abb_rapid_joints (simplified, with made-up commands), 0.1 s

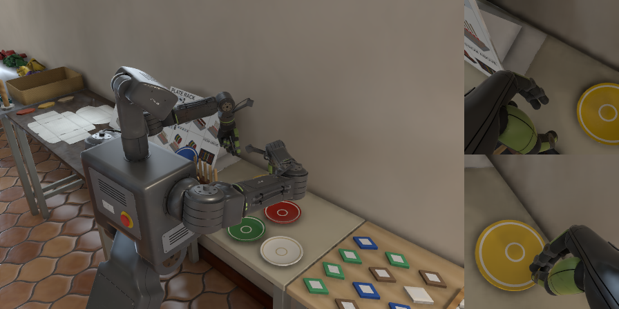R joints 78 9 -93 58 -113 45 -145, 635 30 63, -5 9 -100, 91 41 -1, 0, tips 15 42 124, 24 50 125, 6 51 125, -10 41 60, -21 41 55. L joints 79 30 -71 67 68 -93 97, 606 193 147, -15 -49 -86, -44 -75 50, 40, tips 15 -19 124, 24 -74 125, 7 -74 125, -9 -41 66, -21 -39 59. Torso joints 471. Base. Camera -511 -847 998, 63 60 -49, 68 -74 -3
T_ROB_R: MoveAbsJ [78.3,9.2,-93.3,57.9,-112.8,44.9,-144.8], v10, fine, tool0;
T_ROB_R: g_MoveTo 0.0;
T_ROB_R: Set_thumb [14.8,41.7,124.2];
T_ROB_R: Set_index [23.6,50.2,125.2];
T_ROB_R: Set_middle [6.4,50.9,124.7];
T_ROB_R: Set_ring [-9.5,41.3,60.5];
T_ROB_R: Set_little [-21.2,40.6,54.6];
T_ROB_L: MoveAbsJ [78.7,30.3,-70.8,67.3,67.8,-93.1,96.7], v10, fine, tool0;
T_ROB_L: g_MoveTo 40.2;
T_ROB_L: Set_thumb [14.7,-18.9,124.1];
T_ROB_L: Set_index [23.7,-73.9,125.4];
T_ROB_L: Set_middle [6.6,-74.2,125.2];
T_ROB_L: Set_ring [-9.5,-40.5,66.5];
T_ROB_L: Set_little [-20.9,-39.2,59.3];
Set_torso [471.3];
Set_base [0.0,0.0,0.0];

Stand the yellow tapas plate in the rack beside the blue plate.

T_ROB_R: Set_thumb [15.1,46.0,123.0];
T_ROB_R: Set_index [22.9,47.8,124.3];
T_ROB_R: Set_middle [6.2,49.2,123.9];
T_ROB_R: Set_ring [-9.6,41.4,60.4];
T_ROB_R: Set_little [-21.0,40.6,54.5];
T_ROB_L: MoveAbsJ [76.2,27.5,-69.3,61.6,67.9,-90.3,102.7], v300, fine, tool0;
T_ROB_L: g_MoveTo 39.6;
T_ROB_L: Set_thumb [14.8,-19.0,124.1];
T_ROB_L: Set_index [23.7,-74.0,125.3];
T_ROB_L: Set_middle [6.5,-73.8,125.1];
T_ROB_L: Set_ring [-9.5,-40.6,66.5];
T_ROB_L: Set_little [-21.6,-39.1,59.2];
Set_base [-0.1,0.0,0.0];
